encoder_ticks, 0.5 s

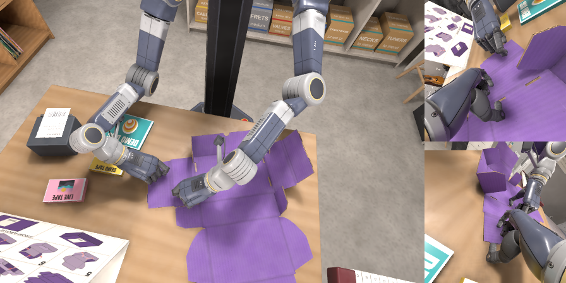R joints 38 35 -20 67 55 -102 -88, 488 -266 758, 2 10 -99, 21 97 10, 26, tips 16 18 106, 16 76 108, 6 44 74, -10 41 66, -21 39 60. L joints -10 63 -59 34 79 -57 -53, 562 -136 758, 1 0 -100, -13 99 0, 25, tips 17 -19 106, 17 -74 106, 6 -43 74, -10 -40 66, -22 -39 59. Torso joints 517. Base. Camera 786 -120 1475, -50 6 -86, 3 100 5
2477,2441,1819,2815,2675,890,1050,26,16,18,106,16,76,108,6,44,74,-10,41,66,-21,39,60,1929,2759,1374,2435,2948,1398,1441,25,17,-19,106,17,-74,106,6,-43,74,-10,-40,66,-22,-39,59,517,0,0,2048

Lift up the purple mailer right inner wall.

2469,2435,1819,2822,2677,893,1058,24,17,21,106,16,76,108,6,43,74,-10,41,65,-21,39,59,1916,2749,1383,2400,2961,1412,1407,28,13,-18,107,16,-80,110,6,-43,75,-10,-40,67,-21,-39,59,515,0,0,2047
